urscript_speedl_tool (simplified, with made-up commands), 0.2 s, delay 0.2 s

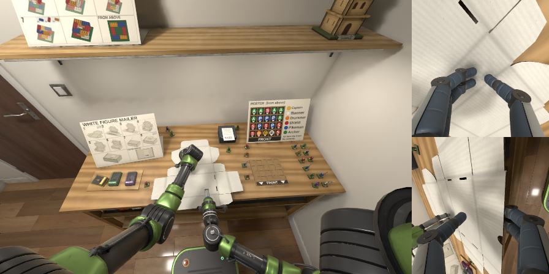R 6 840 279, -6 80 59, 8 59 -80, 51, tips 0 -34 145, 12 34 147, -12 34 146. L -114 875 490, 0 100 0, -72 -1 70, 13, tips 0 16 146, 12 -15 147, -12 -15 147. Base. Head -5 50. Camera 894, 0 76 65, 100 0 0

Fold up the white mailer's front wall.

right: speedl(in_tool([-0.002, -0.163, -0.083, -0.13, -0.02, 0.01]), a=5)
right: rq_move(154)
right: set_thumb([0.000, 0.000, 0.000])
right: set_index([0.000, 0.000, 0.000])
right: set_middle([0.000, 0.000, 0.000])
left: speedl(in_tool([0.000, 0.000, 0.000, 0.00, 0.00, 0.00]), a=5)
left: rq_move(220)
left: set_thumb([0.000, 0.000, 0.000])
left: set_index([0.000, 0.000, 0.000])
left: set_middle([0.000, 0.000, 0.000])
set_base([0.000, 0.000, 0.00])
set_head([0.00, 0.00])
